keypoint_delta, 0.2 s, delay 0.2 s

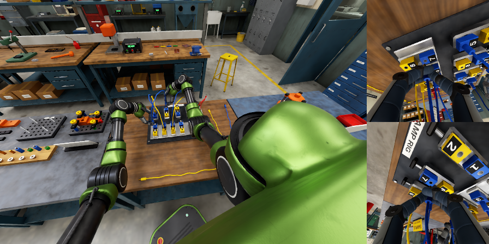R -127 612 737, -40 90 -17, 71 18 -68, 0, tips 0 -9 145, 12 -2 143, -12 13 147. L -215 612 551, 43 90 6, 25 -19 95, 0, tips 0 8 145, 12 3 143, -12 -13 146. Base. Head -38 48. Camera 732, 0 75 66, 100 0 0

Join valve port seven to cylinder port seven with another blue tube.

R500509501500499500500499500t500510496i500498499m500479490 L502511503499501500500501500t500491496i500503498m500519491 B500500500 E501500
